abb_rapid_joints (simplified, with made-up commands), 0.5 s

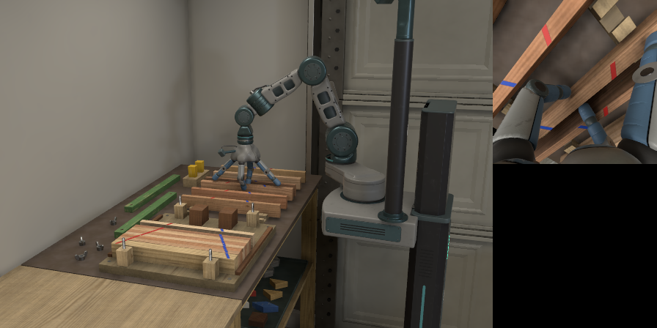R joints 48 -65 16 115 0 49 102, 504 -24 53, 0 0 -100, 8 -100 0, 25, tips 0 -22 157, 124 0 138, 0 22 157, -124 0 138. Torso joints 583. Base. Camera -253 1741 679, 38 -88 -27, -92 -39 -1
MoveAbsJ [48.1,-64.6,16.2,115.0,-0.3,48.8,102.1], v10, fine, tool0;
g_MoveTo 24.6;
Set_thumb [0.0,-21.7,157.0];
Set_index [123.9,0.0,138.2];
Set_middle [0.0,21.9,157.4];
Set_ring [-123.9,0.0,138.3];
Set_torso [582.8];
Set_base [0.0,0.0,0.0];

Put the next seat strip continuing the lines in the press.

MoveAbsJ [48.1,-64.7,16.0,115.2,-0.2,48.7,102.2], v10, fine, tool0;
g_MoveTo 0.1;
Set_thumb [0.0,-4.2,149.5];
Set_index [119.9,0.0,142.2];
Set_middle [0.0,-4.6,144.9];
Set_ring [-120.9,0.0,141.2];
